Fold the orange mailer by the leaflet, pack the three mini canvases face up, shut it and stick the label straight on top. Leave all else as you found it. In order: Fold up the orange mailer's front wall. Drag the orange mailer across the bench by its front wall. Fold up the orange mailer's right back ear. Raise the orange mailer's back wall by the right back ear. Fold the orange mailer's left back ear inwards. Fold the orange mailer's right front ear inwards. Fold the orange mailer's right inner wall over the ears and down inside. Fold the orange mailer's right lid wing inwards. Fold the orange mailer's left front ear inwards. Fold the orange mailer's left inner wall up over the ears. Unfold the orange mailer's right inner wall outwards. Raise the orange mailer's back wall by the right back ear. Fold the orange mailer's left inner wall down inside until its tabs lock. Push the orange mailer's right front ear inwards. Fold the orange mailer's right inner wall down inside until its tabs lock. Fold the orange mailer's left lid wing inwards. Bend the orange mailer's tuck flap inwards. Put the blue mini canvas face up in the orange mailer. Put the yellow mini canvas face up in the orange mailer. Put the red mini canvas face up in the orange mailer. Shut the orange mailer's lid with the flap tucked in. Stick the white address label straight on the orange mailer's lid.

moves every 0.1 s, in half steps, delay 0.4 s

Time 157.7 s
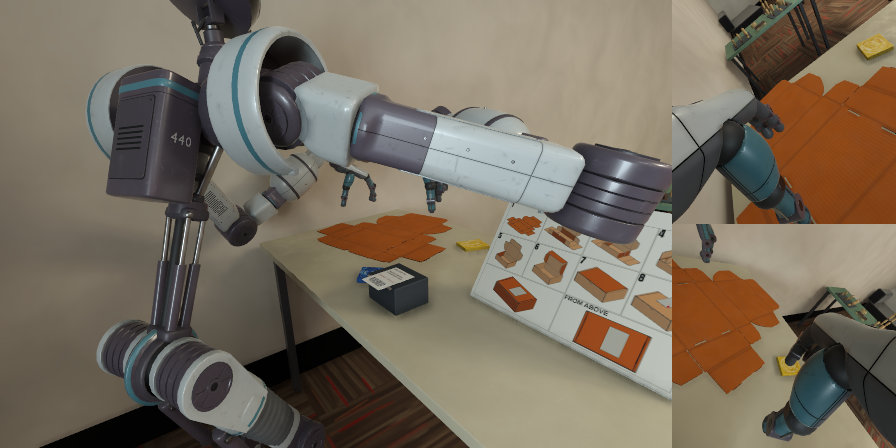C516 R568561502502600504546496589050t522509653i522605654m508554593e587530368 L518576591499600501406499466113t522509653i530376654m506375654e406576538

R428542554503494498500t499502496i501499497 L517570503499562498500
R426542555503494498500t501501498i500500499 L509572503499562498500
R426540555504494499500e460558567 L503566501499556498500
R429540556504496499500e461552564 L501556502500546500500
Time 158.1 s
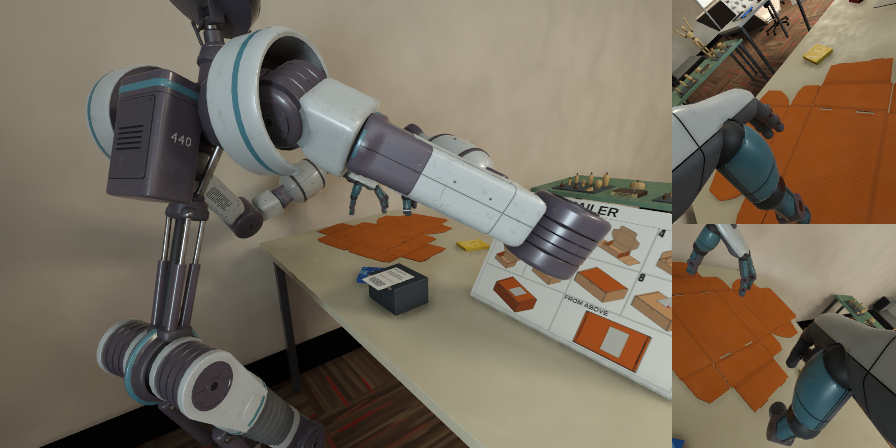C516 R553570514503600506542493590035t523520642i523596643m508554593e582549384 L526588593500600500401500511112t522508653i530376654m506376654e411570543

R428540554504496499500e460550562 L500542500500530500500
R425542554504494499500e455550558 L500532500
R431548552503494498500e454546550 L498518501
R438556548503494498500e455540537 L500506500
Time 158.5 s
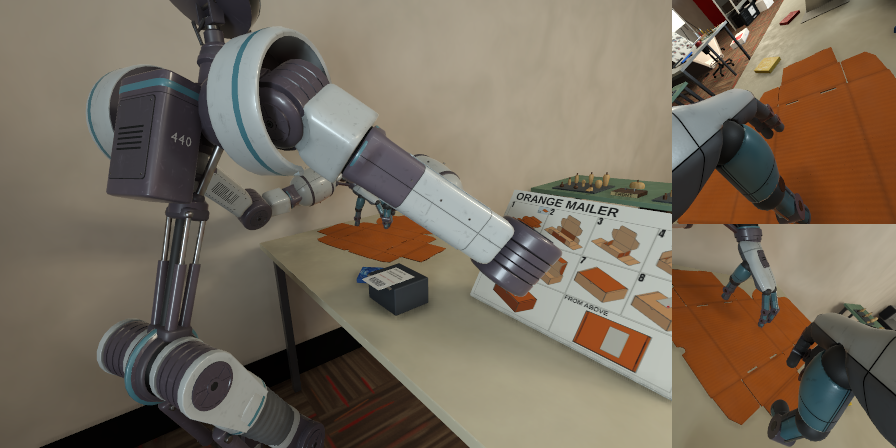C516 R537579526503600508539491592034t523521639i523596641m508554593e574563398 L529603593500600500414500552112t522508653i530376654m506376654e420564546

R454566532504496499500e464534511
R475568516504496499500
R493558504504496499500
R501544502
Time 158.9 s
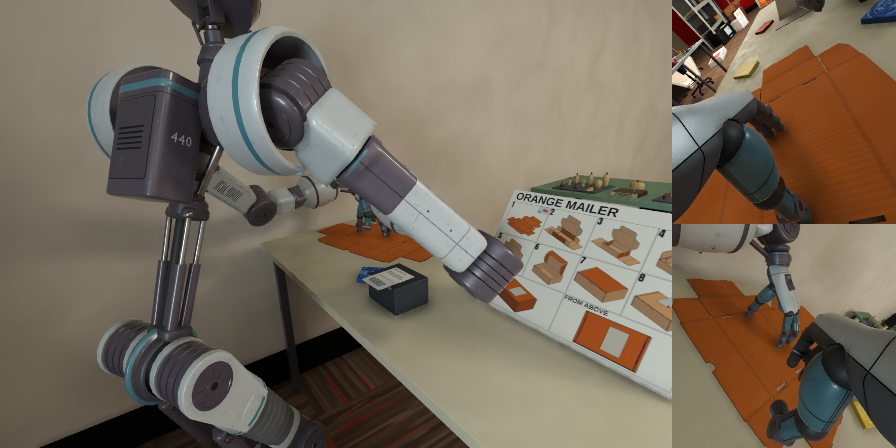C516 R523587537504599511535489593034t523521639i523596641m508554593e565573411 L529610593501600500422501563112t522508653i530376654m506376654e423562546

R503528501
hold
hold
hold
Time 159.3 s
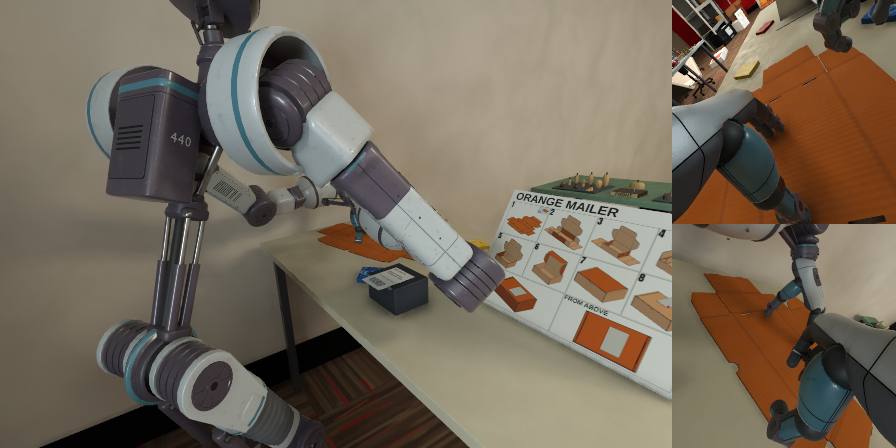C516 R516600542504599513532486594034t523521639i523596641m508554593e559579412 L529610593501600500422501563112t522508653i530376654m506376654e423562546

L500506500m500501501
L500510500
R500500500 L498516501
L498522501
L497528499m499500501
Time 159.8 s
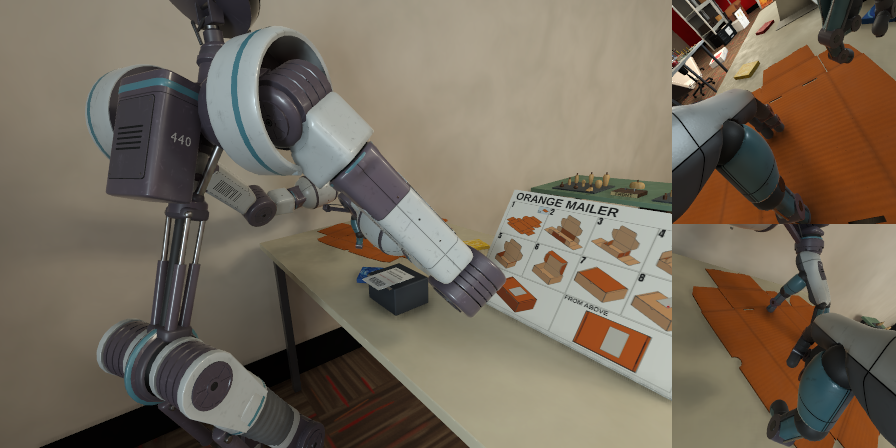C516 R516604542504599514532486594034t523521639i523596641m508554593e558579410 L529610593501600500422501563112t522508653i530376654m506376654e423562546

L498534501
L498538501
hold
hold
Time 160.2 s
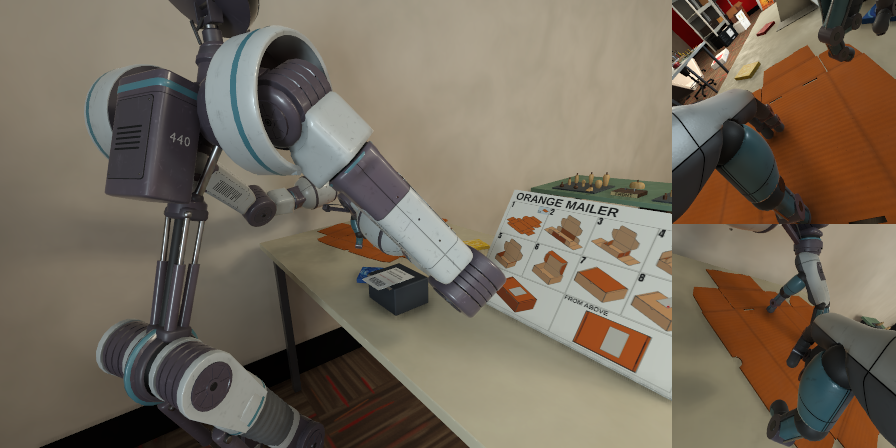C516 R516604542504599514532486594034t523521639i523596641m508554593e558579410 L529610593502600499422502563112t522508653i530376654m506376654e423562546

hold
Re519484507 L497540502t499498501m499498502
Re538464514 L497544502
Re550452518 L497548502
Re551450519 L497550502t499498500m499497502
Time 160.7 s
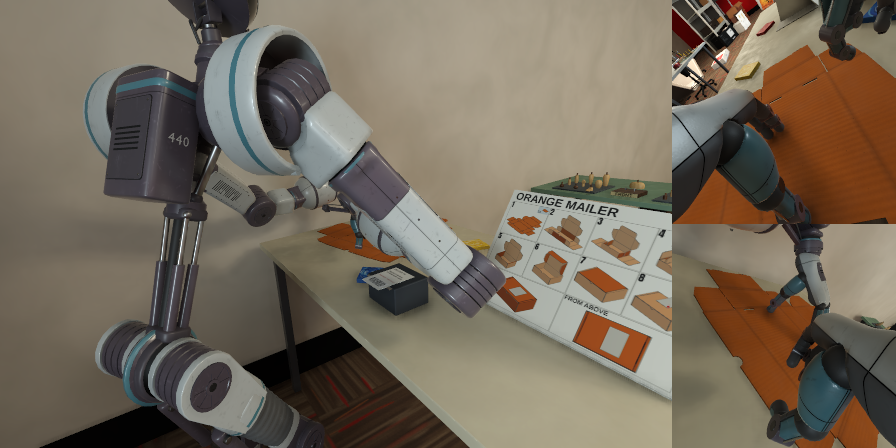C516 R516604541504599514532486594034t523521639i523596641m508554593e558579409 L529610593503600500422502563113t522509653i530376654m506377654e424562546

R503504505e548450521 Lt499497500
Re545448521 L497552502t500497501
Re541446523 Lm499496502
Re540448524 Lt500496501
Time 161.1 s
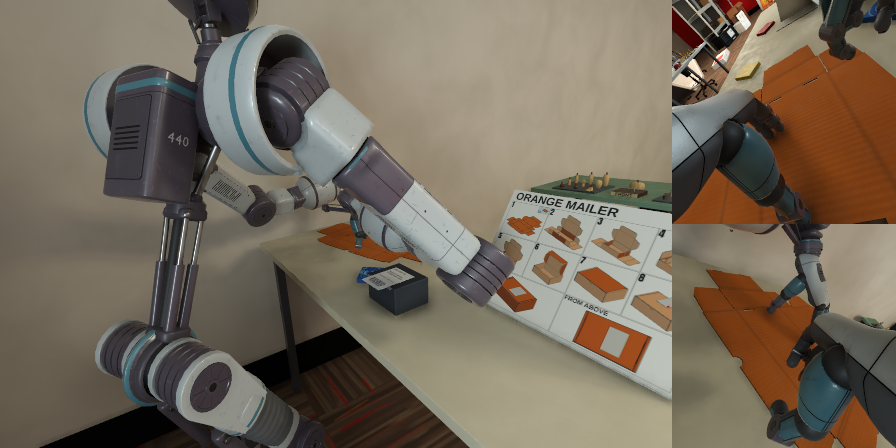C516 R516604541505599514532485594034t523521639i523596641m508554593e564573412 L529610593503600500422502563112t521509653i530376654m506377654e423562545

Re537448524 Lm499495503
Re533448524
Re531446525 Lt500496501
Re528448525 Lt500496501m499494502
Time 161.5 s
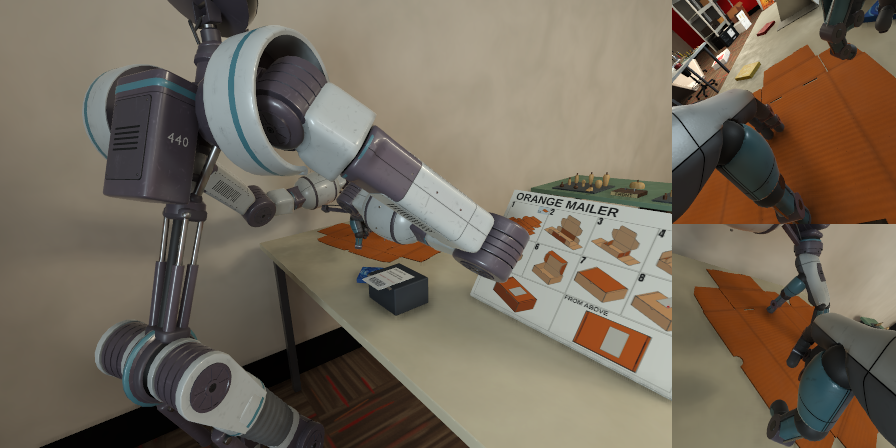C516 R516604541505599514532485594034t523521639i523596641m508554593e574563416 L529610593503600500422502563112t521509653i530376654m506378654e423563545

L497554502
R504504507 Lt500495501
hold
R504504507498500501500 Lm498494501
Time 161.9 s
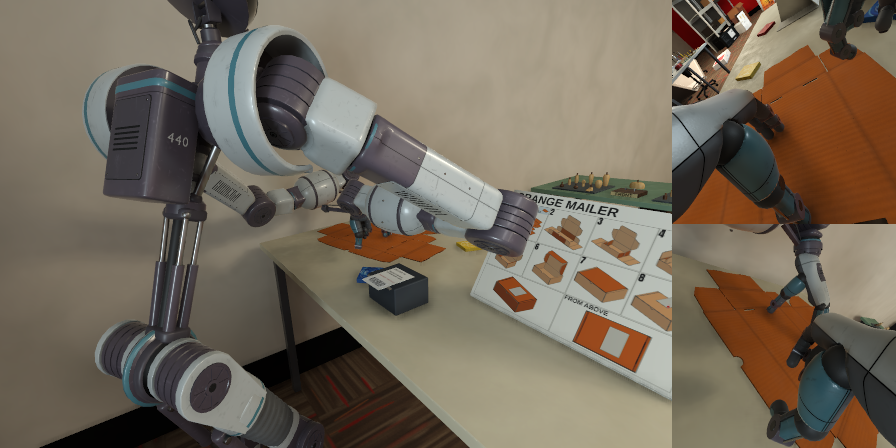C516 R516604541505599514532485594034t523521639i523596641m508554593e580553421 L529610593503600500422503563112t521509653i530376654m506377655e423563545

hold
Lm498493501
R504508507e502496503
R504516507e502498503
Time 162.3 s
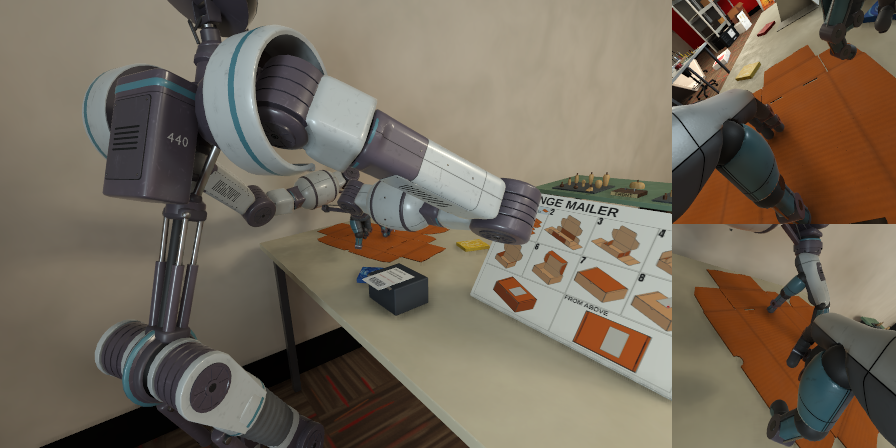C516 R516604541505599514532485594034t523521639i523596641m508554593e582549422 L529610593503600500422503562112t521509653i530376654m506377655e423563545

R505526508
R507534510
R507536510 Lm498493502
R504534507
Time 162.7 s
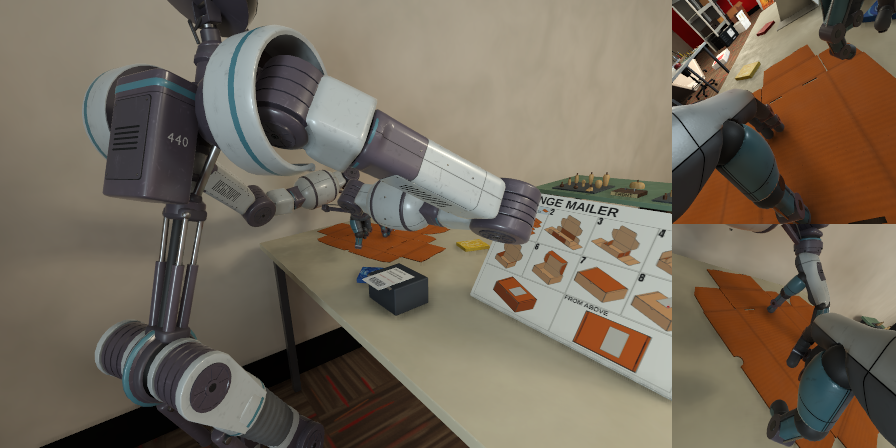C516 R516604541505599514532485594034t523521639i523596641m508554593e583549423 L529610593503600500422502563112t521508653i530376654m506376654e423563546

R504528507
R504522507
R504514507
Lt499496501
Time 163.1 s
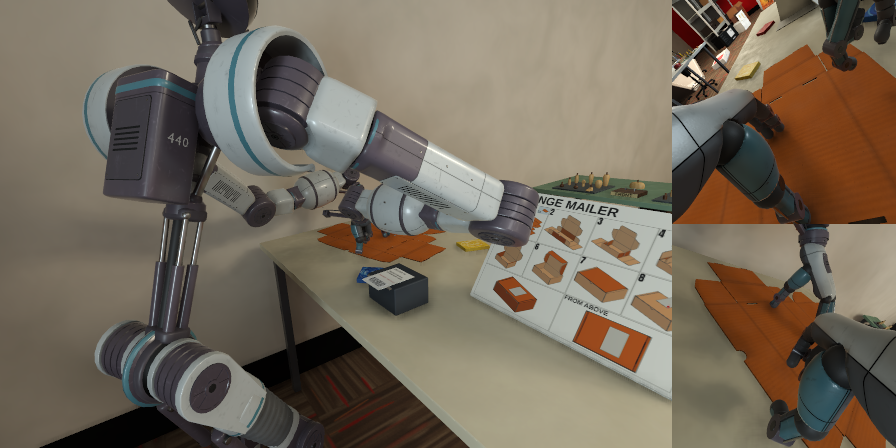C516 R516609542505599514532485594034t523521639i523596641m508554593e582550422 L529610593503600500422502563112t521508653i530376654m506376654e423563546

hold
hold
hold
hold
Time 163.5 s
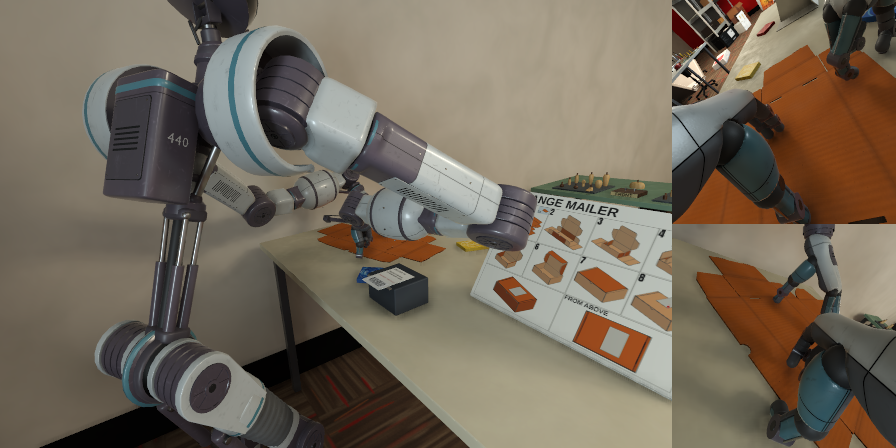C516 R516613542505599514532485594034t523521639i523596641m508554593e581552422 L529610593503600500422502563112t521508653i530376654m506376655e423563546

R505508508 Lm497492501
R507510510
R507510510
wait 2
R506510506
R506514506
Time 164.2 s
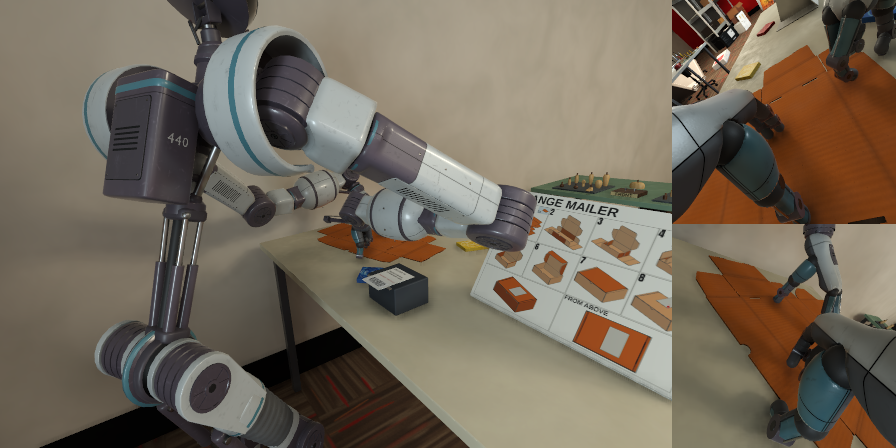C516 R516613543505599514532485594034t523521639i523596641m508554593e581552422 L529610593503600500422502563111t521508653i530376654m506376655e423563546

Rt500499500 Lm498492500
hold
Lt500497500
Rt499499501
hold
R508510509t499499502
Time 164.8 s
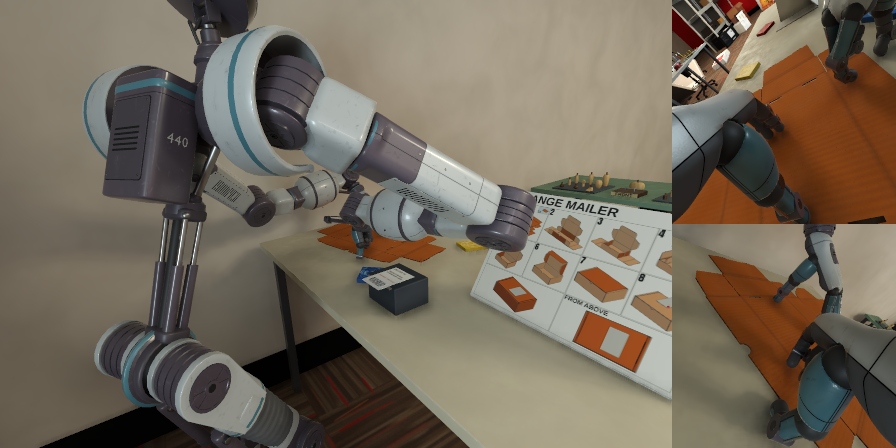C516 R516614543505599514532485594033t523521638i523596641m508554593e580552422 L529610593503600500422502563111t521508653i530376654m505376655e423563546

R513510513
R516510513t500499502 L501556502
R516512513 Lm498493501
R516510513t500499501 Lt500497501m498492502
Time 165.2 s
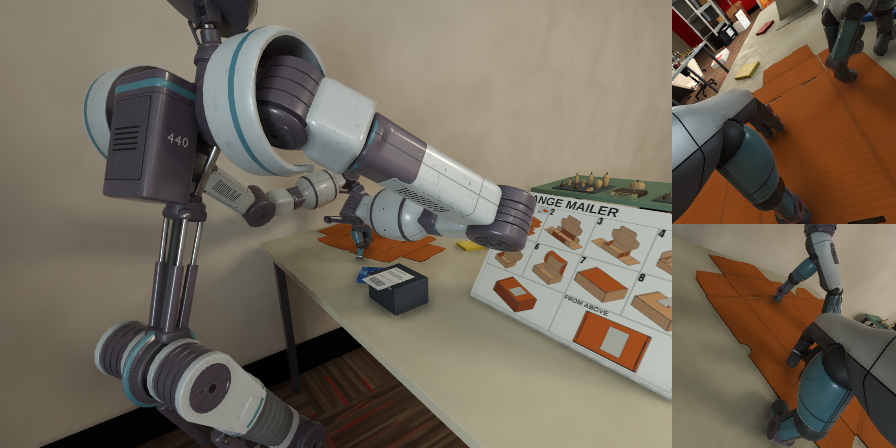C516 R516614543504599514532486594034t523521638i523596641m508554593e580552422 L529610593503600501422502563112t521508653i530376654m506376654e423563546

R516510513
R516510513
R517512515t499501500
R514512515t498502500 Lt500497501
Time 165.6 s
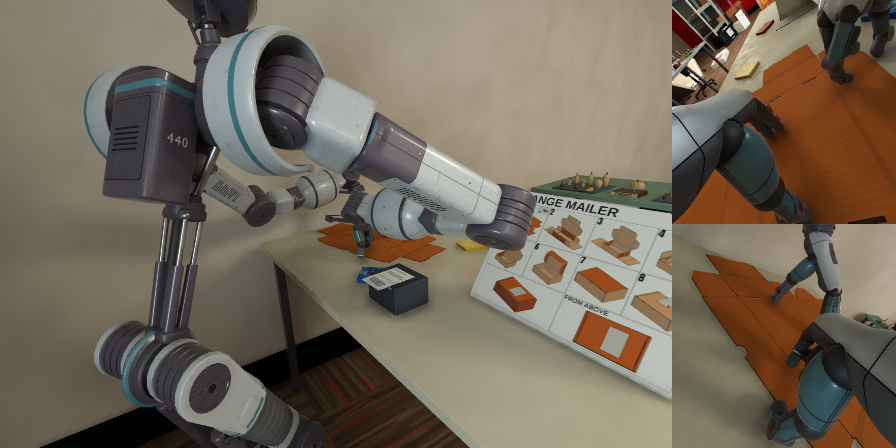C516 R518613544504599514532486594035t523520639i523596641m508554593e581552423 L529610593503600501422502563112t521508653i530376654m506376654e424562546

hold
Rt496504499
hold
R507504507t495505498
